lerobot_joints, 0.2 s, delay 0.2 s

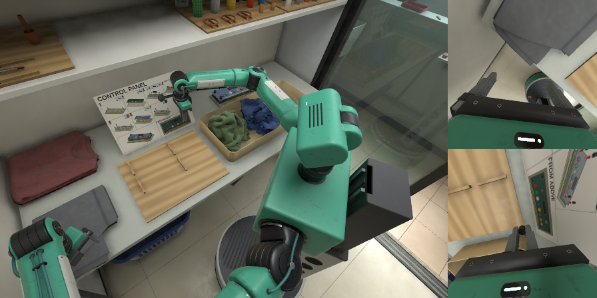R joints 90 43 -83 89 -90 96 -11, 651 -259 977, 0 0 -100, 84 -54 0, 15. L joints 117 64 -113 95 101 -90 29, 584 443 1021, 1 0 -100, 0 -100 0, 110. Torso joints 585. Base. Camera 180 417 1752, 20 -59 -78, -91 -40 6
{"right_j1.pos": 89.7, "right_j2.pos": 43.2, "right_j3.pos": -83.2, "right_j4.pos": 88.8, "right_j5.pos": -90.3, "right_j6.pos": 96.5, "right_j7.pos": -11.5, "right_grip.pos": 13, "left_j1.pos": 116.7, "left_j2.pos": 64.4, "left_j3.pos": -112.7, "left_j4.pos": 95.1, "left_j5.pos": 101.1, "left_j6.pos": -90.1, "left_j7.pos": 28.5, "left_grip.pos": 100, "t1.pos": 584.6, "forward.pos": 0.0, "left.pos": 0.0, "turn_left.pos": 0.0}

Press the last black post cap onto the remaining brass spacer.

{"right_j1.pos": 89.1, "right_j2.pos": 54.1, "right_j3.pos": -82.3, "right_j4.pos": 90.2, "right_j5.pos": -90.5, "right_j6.pos": 97.1, "right_j7.pos": -21.2, "right_grip.pos": 0, "left_j1.pos": 116.7, "left_j2.pos": 64.3, "left_j3.pos": -112.7, "left_j4.pos": 95.1, "left_j5.pos": 101.1, "left_j6.pos": -90.1, "left_j7.pos": 28.5, "left_grip.pos": 100, "t1.pos": 584.6, "forward.pos": 0.0, "left.pos": 0.0, "turn_left.pos": 0.0}
